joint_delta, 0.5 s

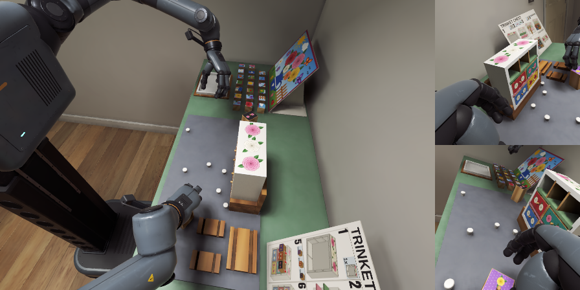R joints 66 75 -100 107 -55 21 141, 436 -106 130, -21 15 -97, 58 81 0, 74, tips 17 1 124, 28 92 124, 6 92 125, -13 40 67. L joints 38 93 -47 106 131 -52 -26, 502 302 240, -27 -31 -91, -76 65 0, 59, tips 17 -9 124, 27 -84 125, 6 -84 124, -13 -40 66. Torso joints 746. Base. Camera 547 -357 719, -2 64 -77, 100 4 2

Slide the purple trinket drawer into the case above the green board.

R444452510447512478447499t500501500i500500500m500500500r500500500 L500500500500500500500501t500500500i500500500m500500500r500500500 B500500500
